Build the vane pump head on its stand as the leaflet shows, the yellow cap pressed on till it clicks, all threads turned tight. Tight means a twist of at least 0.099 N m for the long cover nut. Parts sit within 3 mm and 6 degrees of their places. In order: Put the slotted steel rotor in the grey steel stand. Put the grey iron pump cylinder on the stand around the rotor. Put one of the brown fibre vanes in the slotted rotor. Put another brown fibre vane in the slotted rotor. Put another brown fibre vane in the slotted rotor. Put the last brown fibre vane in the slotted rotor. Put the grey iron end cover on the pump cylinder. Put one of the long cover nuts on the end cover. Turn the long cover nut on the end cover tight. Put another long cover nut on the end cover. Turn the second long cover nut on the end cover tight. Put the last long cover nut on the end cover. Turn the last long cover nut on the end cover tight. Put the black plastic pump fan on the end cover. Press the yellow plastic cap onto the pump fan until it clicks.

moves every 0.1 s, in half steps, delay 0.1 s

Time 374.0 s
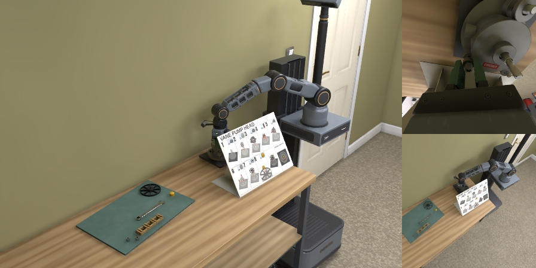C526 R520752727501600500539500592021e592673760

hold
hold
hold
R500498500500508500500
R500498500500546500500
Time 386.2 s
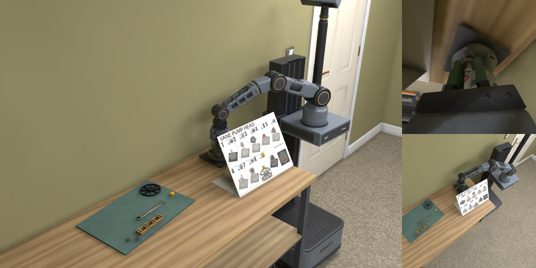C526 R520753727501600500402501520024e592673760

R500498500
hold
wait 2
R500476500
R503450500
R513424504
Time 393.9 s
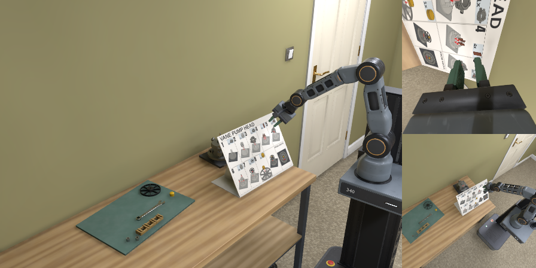C526 R585712713450579536433439541024e670628654

R500500500500498500500 B511499477
B507499483
R500500500 B504499490
B503499496
B506499498
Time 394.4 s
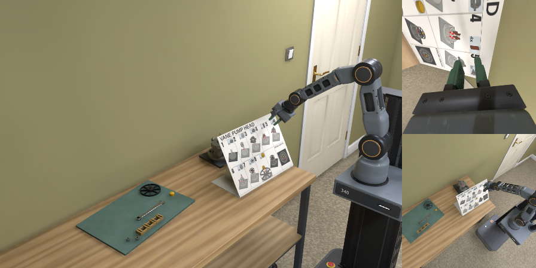C526 R586712717452579539435439545024e666628652

R499500498 B513499498
B521499500
B528499504
B535499507
B541500508
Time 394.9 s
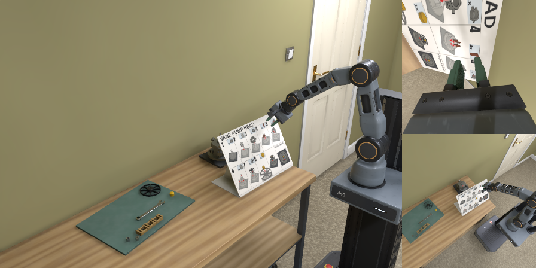C526 R580712711453579540436438546024e657628644

B547500508
B553500508
B558501507
B562501507
B565501505
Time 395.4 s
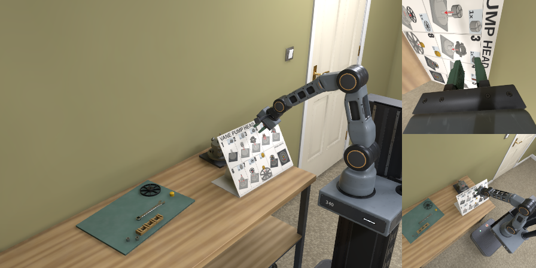C526 R562712694453579539436438546024e642628628

B568501504
B570502504
B572502503
B573502500
B573501499
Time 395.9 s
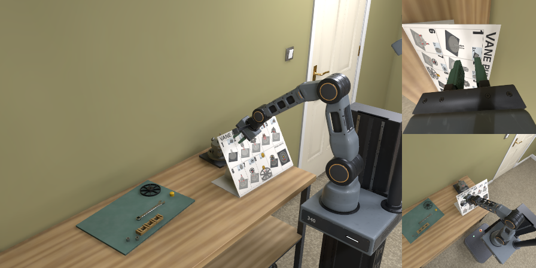C526 R536712666452579539436439546024e616628601

B572501498
B570501498
B568501498
B565501498
B561501497
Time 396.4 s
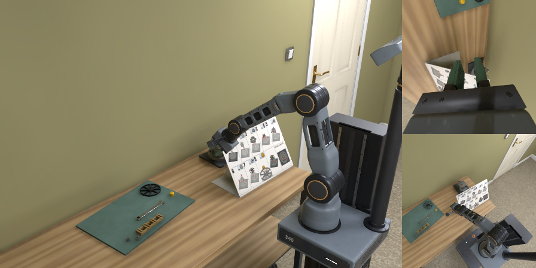C526 R507712636452579539436439546024e584628568

B557501497
B552501497
B546500497
B540500497
B534500499
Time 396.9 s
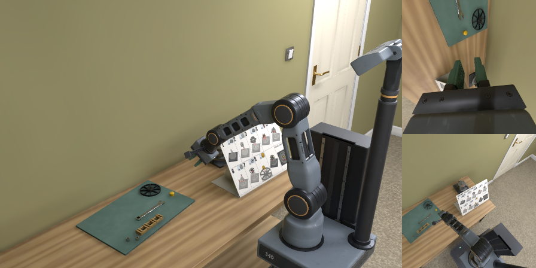C526 R488712617453579539436439546024e568628552

B527501500
B520501500
B513500499
hold
hold
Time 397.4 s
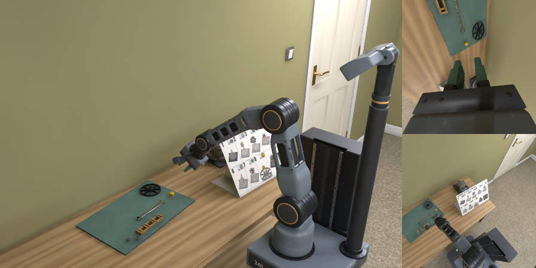C526 R479712608453579540436439546024e559628543

hold
hold
hold
hold
hold
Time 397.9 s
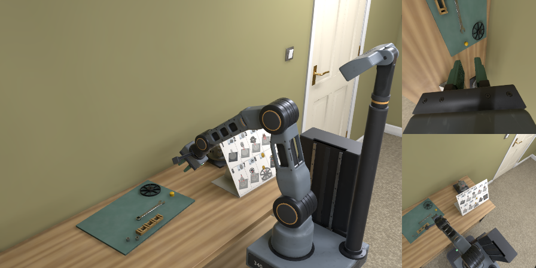C526 R479712608453579540436439546024e559628543

R497484497 B500500500
R492474494497498497500
R480488482496494493500
R465516470494492487500
R443550453489488480500
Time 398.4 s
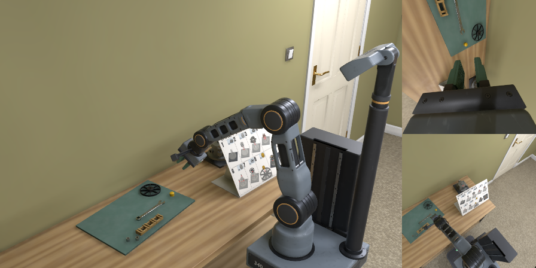C526 R477709606454581537433441545024e559628542

R429576442484484474500
R424590436484482472500
R422592434484480472500
R424590433484480472500
R424590433484480472500
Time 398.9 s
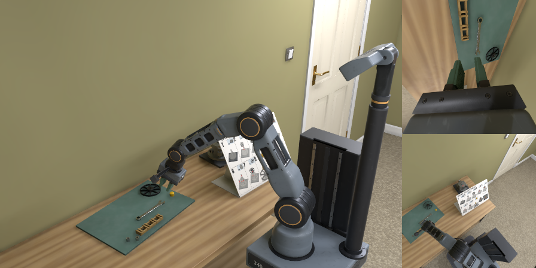C526 R459728591470593521416464540024e538637548

R424590433484480472500
R425590435483480473500
R429588442485484476500
R436584454488486479500
R454568473493490488500
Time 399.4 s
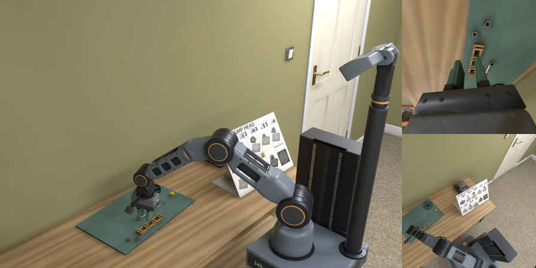C526 R438755573496600503404496527024e508667549

R474548493
R488524502498500501500
hold
hold
hold
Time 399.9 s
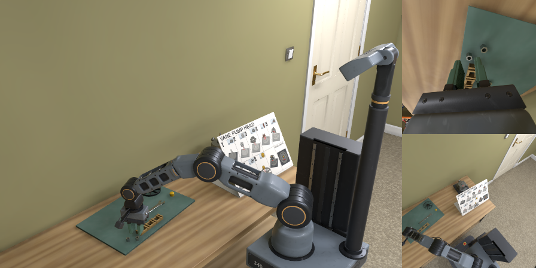C526 R432764571500600500403500524024e505675550

hold
hold
hold
R500522500500502500500
R501544502500504500500
R501550502
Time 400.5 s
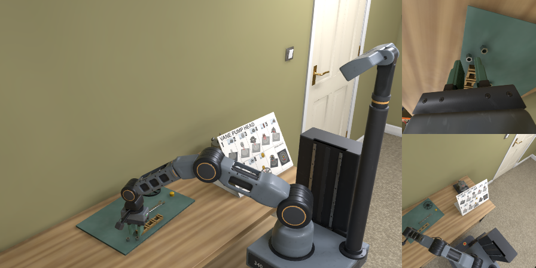C526 R433769571500600500403500525024e504678550

R500540503
R500524500
hold
hold
R500498500500502500476
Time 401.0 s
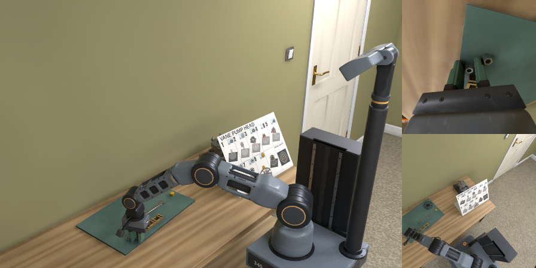C526 R433774571500600500403500526024e503681551

hold
hold
hold
hold
hold
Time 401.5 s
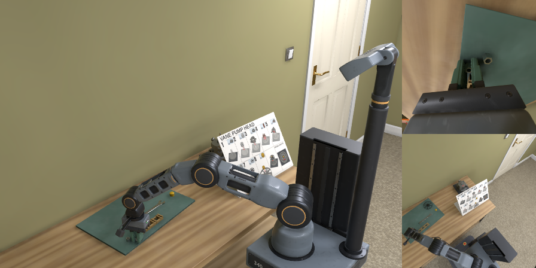C526 R433774571500600500404500526012e503681551

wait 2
R500478500
R501452502500498500500
R504424505500492500500
R508410509499484498500
R515414521493466495500
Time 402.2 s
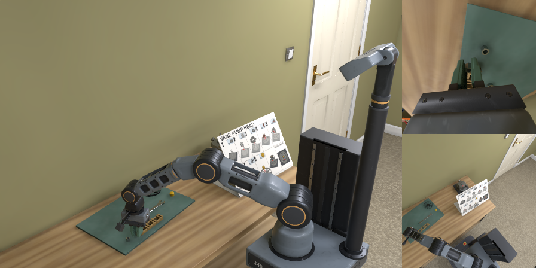C526 R433765572500600500403500524012e505675550

R522428533491448495500
R529442544488436495500
R534448547486428493500
R535452549486424493500
R532452549488424492500
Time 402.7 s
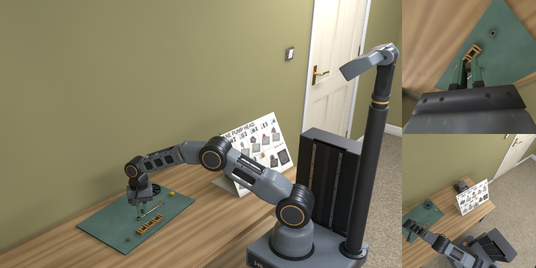C526 R439746581506599492403504475012e510667555

R534454550490426490500
R534454550490426490500
R536454550491424489500
R536454550495424488500
R535452552497426487500
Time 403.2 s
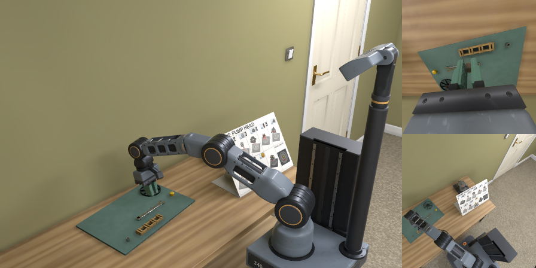C526 R448733594520597490443504418012e512669561

R533452553497426484500
R535454554499424483500
R532454554500424484500
R532450554503426485500
R532450557504426486500
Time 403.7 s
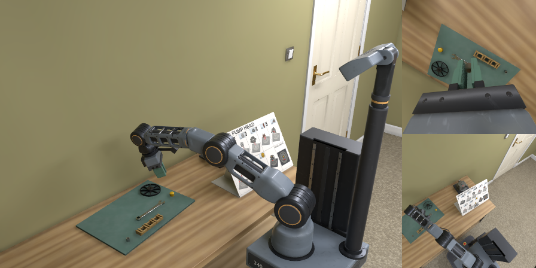C526 R457720609535594507510504401012e514668564

R532452557507424486500
R529450557508424488500
R527450555510424490500
R526450556512424490500
R525450555514426491500
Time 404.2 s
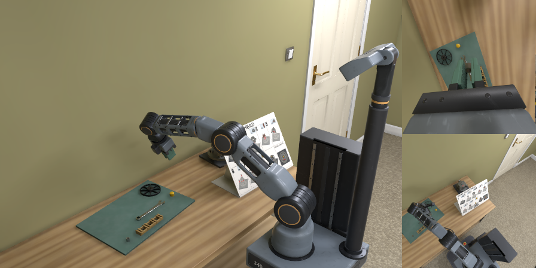C526 R466707624530588536572503431012e523655562

R523450553513426494500
R526450554515424496500
R525448552516424497500
R522450549515428496500
R519456544515434496500
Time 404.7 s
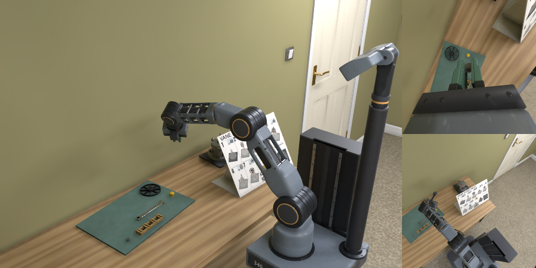C526 R472693639500581558600503495012e538641558

R515468534512450498500
R511478522507468499500
R503488510504484499500
R500496503
hold
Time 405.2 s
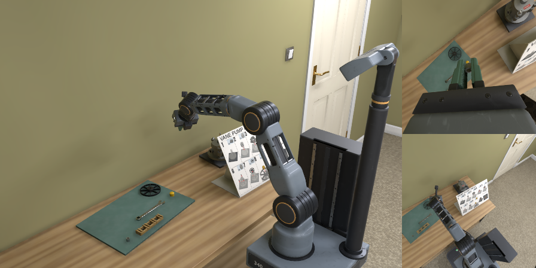C526 R476686647477576561594500535012e547636557

hold
B498500500
B493500500
B486500499
B478500499
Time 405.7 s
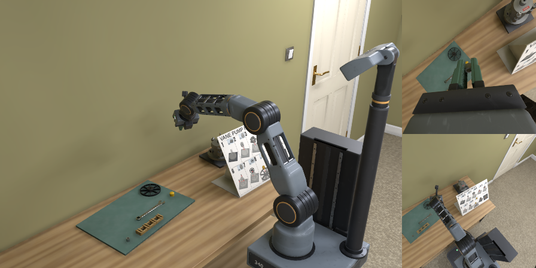C526 R477685648478576561594500535012e548636558

B470500499
B463500500
B457500499
B451500499
B446500498
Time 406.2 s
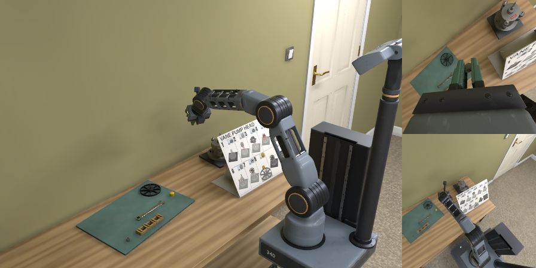C526 R491685662478576561594500534012e560636570

B441500498
B436500498
B433500498
B431500498
B429500497
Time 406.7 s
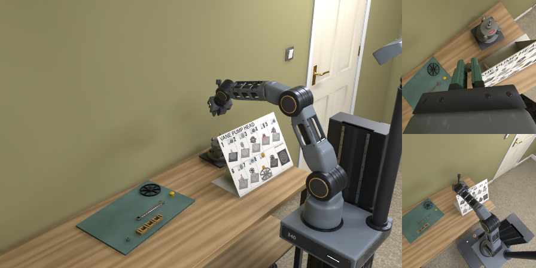C526 R515686687478576561594500534012e583636594

B428500497
B428500498
B429500498
B430500498
B432500498
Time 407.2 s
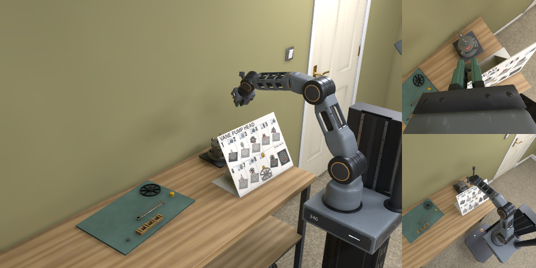C526 R544685715479576561594500533012e610636621

B436500498
B440500498
B445500498
B450500498
B456500498
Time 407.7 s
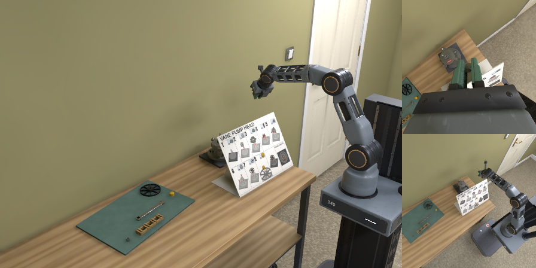C526 R568685739479576561595500533012e635636645

B463500499
B470500499
B477500500
B484500500
B492500500
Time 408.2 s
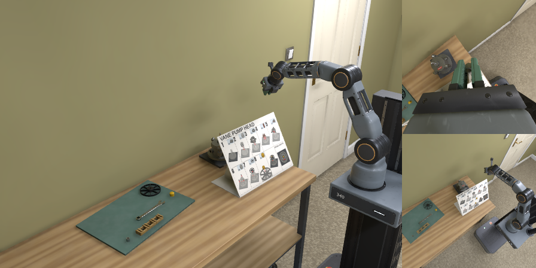C526 R581685751479576561595500532012e649636660

B497500502
B497500507
B493500515
B489500523
R500500500 B486500530
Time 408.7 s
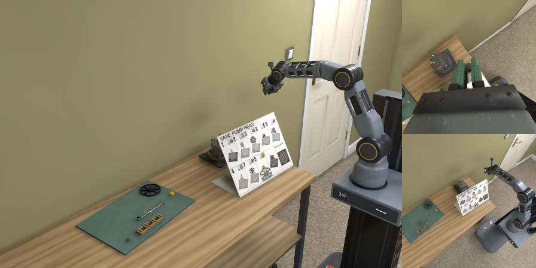C526 R580685750478576561594500535012e651636660

B482500536
B479499543
B476499549
R499500498500498500500 B473499554
B469499558
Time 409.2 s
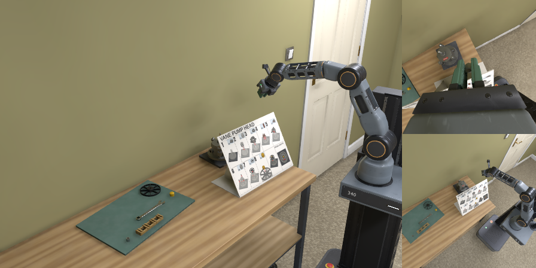C526 R572686740468576557587500549012e655636662

B467498565
B465498570
R499500498 B463498573
B461497576
B460497581
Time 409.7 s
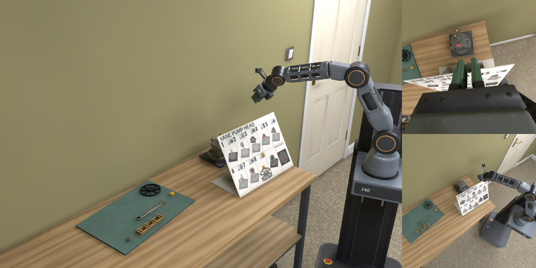C526 R563686722455576546572500570012e663636668

B459497582
B457497582
R500500500 B457496584
B457496585
B457496584
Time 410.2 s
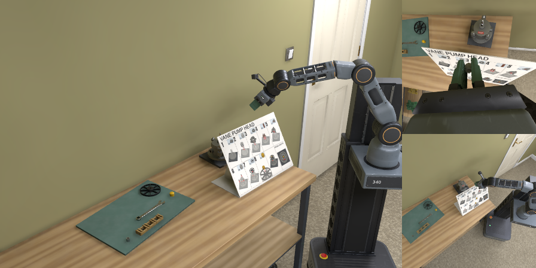C526 R558686697443576530546500589012e670636676

B457497582
B458497581
B459497580
B460497578
B462497574
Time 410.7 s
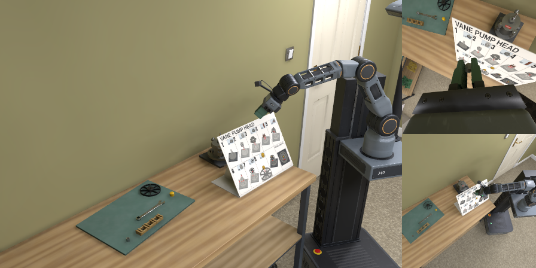C526 R561686673436576511517500599012e674636687

B464497570
B466497566
B469497560
B471498555
R500500500 B474498548
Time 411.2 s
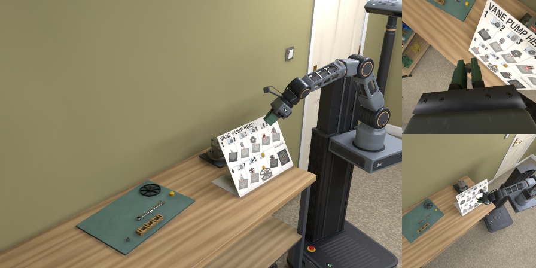C526 R569686654435576494491500600012e675636697

B477498543
B481498538
B484499531
R500500500 B487499524
B491499519
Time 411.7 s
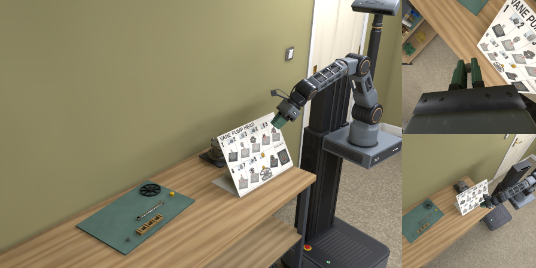C526 R575686645437576485477500597012e673636703

B495499513
R500498500 B497499506
B492499503
R499500501 B482499502
B470499500
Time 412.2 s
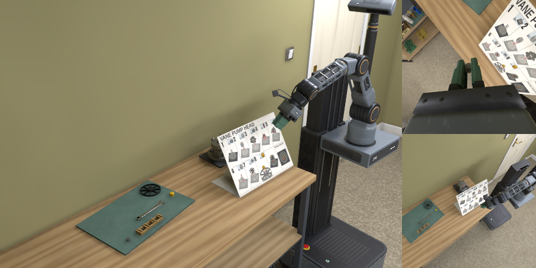C526 R576685644437576483474500596012e672636705

B458499495
B449500494
B442500494
B437500495
B435501496
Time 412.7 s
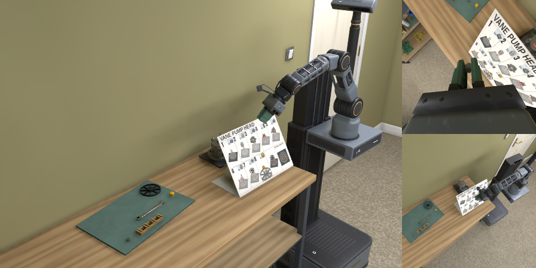C526 R560686663438576482473500596012e658636723

B436501497
B439501498
B445501499
B453501499
B463501500
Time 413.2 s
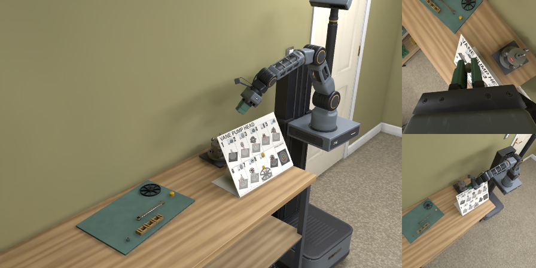C526 R537686689438576482473500596012e633636752

B474501500
B486501500
hold
hold
R501500499500502500500
